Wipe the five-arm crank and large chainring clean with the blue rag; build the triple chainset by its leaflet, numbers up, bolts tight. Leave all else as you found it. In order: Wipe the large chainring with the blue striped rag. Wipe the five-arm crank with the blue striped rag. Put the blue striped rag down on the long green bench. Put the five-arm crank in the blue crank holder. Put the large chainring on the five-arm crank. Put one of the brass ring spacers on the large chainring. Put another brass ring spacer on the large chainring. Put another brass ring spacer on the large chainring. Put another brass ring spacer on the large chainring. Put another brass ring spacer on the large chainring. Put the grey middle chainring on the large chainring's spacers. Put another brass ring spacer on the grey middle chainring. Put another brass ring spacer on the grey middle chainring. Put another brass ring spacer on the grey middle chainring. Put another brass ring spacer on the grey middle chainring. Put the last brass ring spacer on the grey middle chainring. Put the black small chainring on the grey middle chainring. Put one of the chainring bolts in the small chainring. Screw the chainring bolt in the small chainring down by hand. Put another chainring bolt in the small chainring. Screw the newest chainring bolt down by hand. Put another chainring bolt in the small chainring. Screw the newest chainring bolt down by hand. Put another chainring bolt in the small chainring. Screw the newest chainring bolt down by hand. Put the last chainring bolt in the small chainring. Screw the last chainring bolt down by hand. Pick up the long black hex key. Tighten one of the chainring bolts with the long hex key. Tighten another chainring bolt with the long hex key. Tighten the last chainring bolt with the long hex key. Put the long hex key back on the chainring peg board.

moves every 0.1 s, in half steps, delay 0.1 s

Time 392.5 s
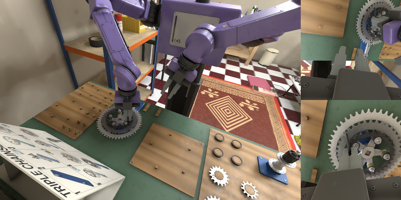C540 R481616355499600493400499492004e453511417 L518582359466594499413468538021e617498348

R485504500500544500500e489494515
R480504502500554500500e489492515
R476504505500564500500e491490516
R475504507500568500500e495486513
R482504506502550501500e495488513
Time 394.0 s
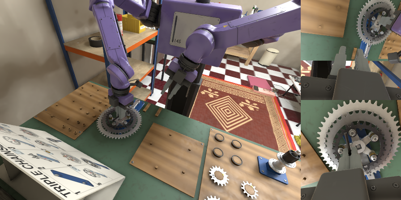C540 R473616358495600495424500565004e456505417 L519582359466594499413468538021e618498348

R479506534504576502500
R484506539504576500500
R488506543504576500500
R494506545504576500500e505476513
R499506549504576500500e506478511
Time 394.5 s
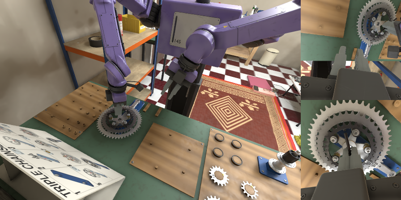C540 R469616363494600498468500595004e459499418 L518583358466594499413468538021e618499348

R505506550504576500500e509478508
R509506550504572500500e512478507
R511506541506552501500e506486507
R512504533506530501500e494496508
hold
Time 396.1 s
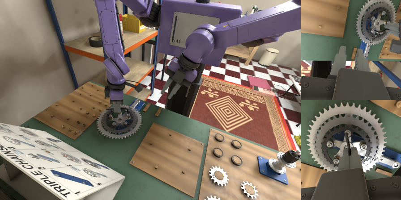C540 R468613363493600500478498598004e461498418 L518582359466594499413468538021e618498348

R499502426500370500500e452568506
R507502433500368500500e458564506
R514502441497366501500e465560505
R520502452498366499500e468556508 L504502500
R523502462498366499500e469556511
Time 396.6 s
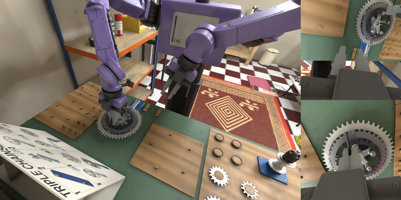C540 R468612348496600495407498538004e454511417 L518582359466594499413468538021e618498348

R520504474500372500500e470552513
R518508484498384499500
R513508490498420499500
hold
R505502498499488502500
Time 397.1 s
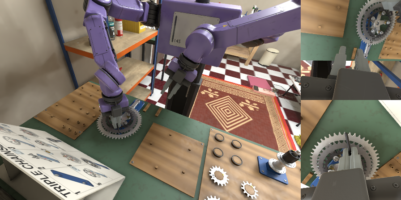C540 R472613343502600494413499452004e450521416 L518582359466594499413468538021e618498348

hold
R503502499
hold
R503508497497500503500
R504512495492498508500
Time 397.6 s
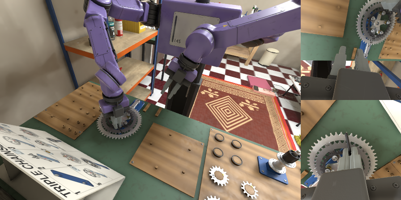C540 R472613343502600493415498447004e451521416 L518582359466594499413468538021e618498348

R504514495491498507500
R504514495494500504500
R500510496497508501500
R497508497500516500500
R493506495500520500500
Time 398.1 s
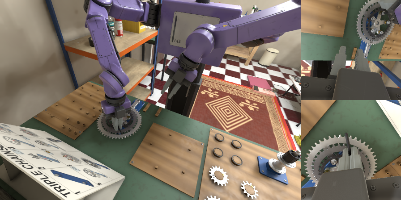C540 R472615342498599489415493448004e451521416 L518582359466594499413468538021e618498348

R493508495500522500500
R492506494500524500500
R492506494500524500500
R491504496500526500500e489502511
R491504496499526502500e489502511
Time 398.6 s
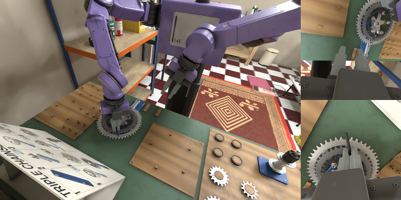C540 R471616341497599490407493464004e452520415 L518582359466594499413468538021e618498348

R489504495499530502500e489502511
R486504496500534500500
R482504497500544500500
R479504498500552500500
R476504501499562502500
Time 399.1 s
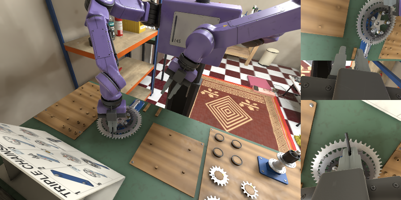C540 R468616340495599491401493489004e453519414 L518582359466594499413468538021e618498348

R475504502499564502500e495494507
R481504503499546502500e492498508
R490504502502526501500
hold
hold
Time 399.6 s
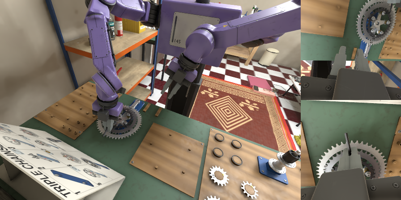C540 R464616341491599493403493523004e455517413 L518582359466594499413468538021e618499348

hold
R494504504500524500500
R484504506500548500500
R477504512500570500500
R476504516502574501500e495490507
R476504520502576501500e493488510
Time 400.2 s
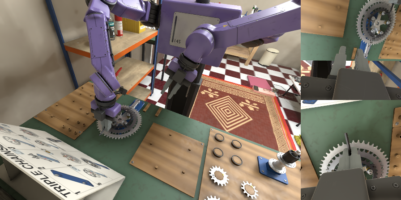C540 R461616342491599495410494543004e456516412 L518582359466594499413468538021e618499348

R476504525502576501500e491490511
R479504528502578501500e493488512
R481504533504578502500e493486512
R486504538504578500500e493486512
R490504539504578500500e495482513
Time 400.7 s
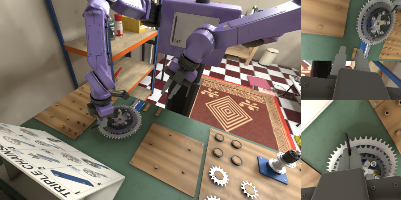C540 R456616346489599500445494584004e457512413 L519582359466594499413468538021e618499348

R495504543503578499500e494480515
R500504546503578499500e494480515
R506504548504578500500e494482515
R512504549504578500500
R518504549505578498500
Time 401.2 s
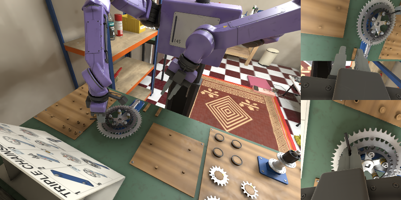C540 R454616352491599505498495600004e459507413 L518583358466594499413468538021e618498348

R523504549505574498500
R522504540505552498500
R520504530505528498500
hold
hold
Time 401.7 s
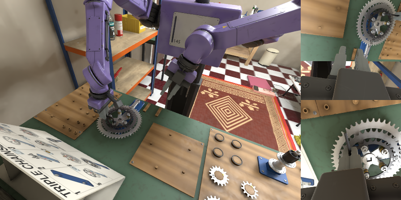C540 R455616357493599508540496592004e462503413 L518583358466594500413469538021e618498348

hold
R509504504506486496500
R502504490506470496500
R501502487503470497500
R500498489501476498500e473518512
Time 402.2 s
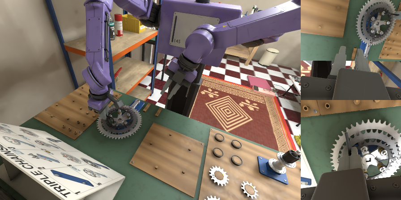C540 R455616356494599509532493594004e462505413 L518582359466594499413468538021e618498348

R500488489500470500500
R501478487501450498500
R505478487500416500500
R510486487500390500500e461510529
R518498488500374500500e456518531
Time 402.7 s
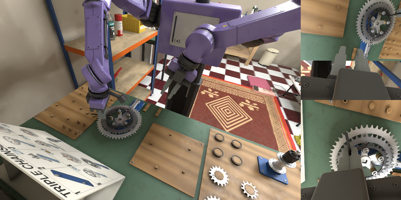C540 R455613354491599507495493600004e459506414 L518582359466594499413468538021e618498348

R524502489500368500500e453520534
R535502495500368500500e457516536
R543502501500366500500e455516540
R552502511500366500500e453518543
R555500519500366500500e451520549
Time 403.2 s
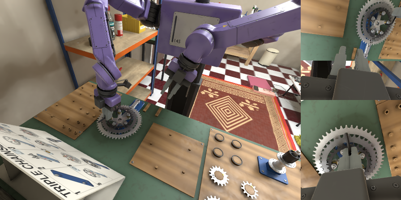C540 R461613353490599496414493551004e453508419 L518582359466594499413468538021e618498348

R557500531500366500500e451518553
R557502540500368500500e450524557
R554506547500372500500e448528561
R549510549500384500500e454530557
R533508536500420500500
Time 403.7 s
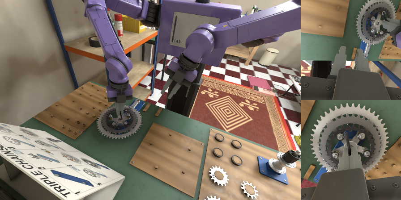C540 R473613361497599489410493457004e445512426 L518582359466594499413468538021e618498348

hold
R507502503
R503502499502498501500
hold
hold
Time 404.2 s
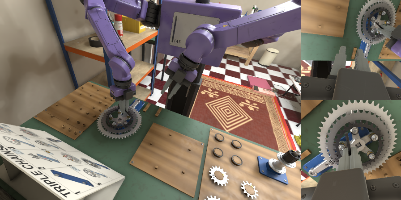C540 R476614364500599489425493435004e443514430 L518582359466594499413468538021e618499348

R504506495500498500500
R507510494498498499500
R507514494
R504514495
R500510496500506500500
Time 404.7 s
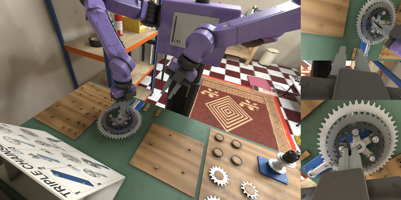C540 R477615364501599488425493434004e443514429 L518582359466594499413468538021e618499348

R498506495500514500500
R494506493498522499500
R494506493498524499500
R492506492500524500500
R492504492500522500500e490504513
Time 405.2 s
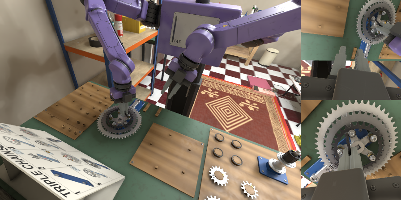C540 R476616363500599488418493443004e444514428 L518582359466594499413468538021e618499348

R492504492500524500500e490504513
R492502494499526502500e489504515
R490504493499530502500
R488504493500534500500
R483504493500542500500
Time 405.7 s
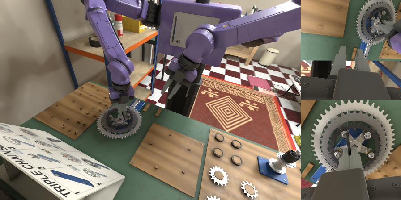C540 R474616362497599489408493461004e445514427 L518582359466594499413468538021e618499348

R481502494500552500500
R476502494499562502500e496492509
R476502496499564502500
R481502498499548502500
hold
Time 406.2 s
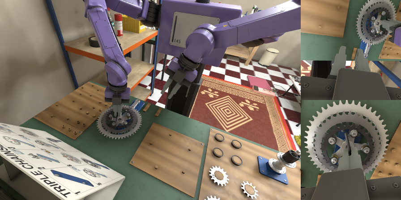C540 R469616361493599491400493500004e447511425 L518582359466594499413468538021e618498348

hold
hold
hold
R491504501500528500500
R479504504500556500500
R470504509502578501500e498490510
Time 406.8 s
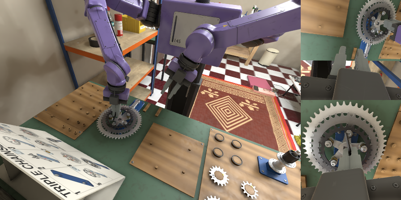C540 R467616361492599491401493513004e447510425 L518582359466594499413468538021e618498348

R469504513502582501500e497490512
R468504519502582501500e497488512
R470504524502584501500e496486514
R472504529502584501500e496484514
R474502535504584502500e496486516
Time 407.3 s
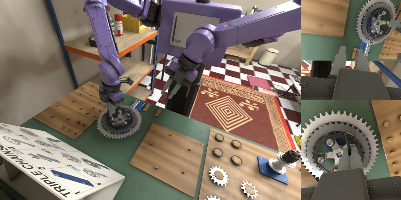C540 R461616364489599497425494566004e449507424 L519582359465594499413468538021e618498348

R479502539504586502500e497482516
R484502543504586502500e499480517
R491502546502586501500e500480515
R496502550502584501500e502478516
R503502554504584502500e503478514
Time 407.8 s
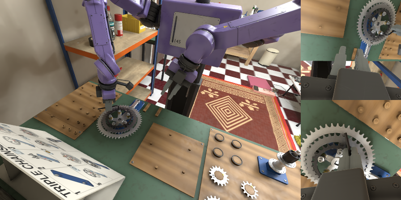C540 R457616370490599503476495597004e451502425 L518582358466594499413468538021e618498348

R510502554504580500500e503480512
R512500544506558501500e500488511
hold
hold
R510502524505506498500
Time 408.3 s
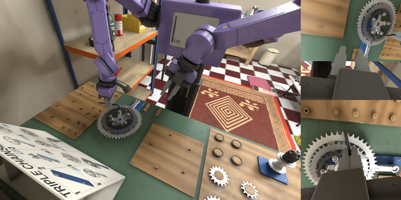C540 R457616375492599507517495598004e454498425 L518583358466594500413468538021e618498348

hold
R508502521505502498500
R507502505505486498500
R505502489504472500500
R504500486504472500500
R505496489
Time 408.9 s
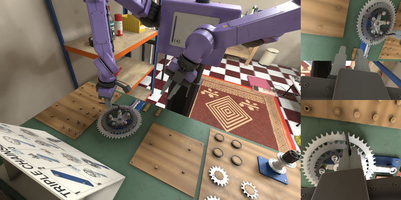C540 R457616374491599507509493599004e454499424 L518582359466594499413468538021e618498348

R504482495503496497500
R508466497504506491500
R521446496512526477500e466506540 L505502498
R540438493521546461500
R575444482531568443500
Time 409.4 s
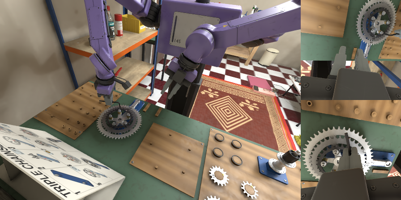C540 R459610373499599512512488599004e453498426 L519582359466594499413468538021e618498348

R607456467535582432500e471554496 L501502498
R632468454538590425500e472568488
R641472449540594421500e469576491
R643472446540596421500e465578500
R637470443540596421500
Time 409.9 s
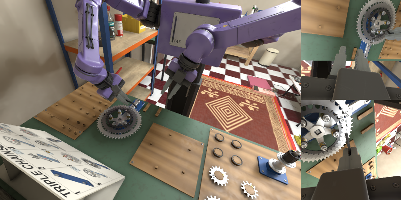C540 R483601366557580519550448569004e449508424 L518582359466594499413468538021e618499348

R632470439540596421500
R626472438539594423500
R612476441536586431500
R591480450531572442500
R555488467520548463500
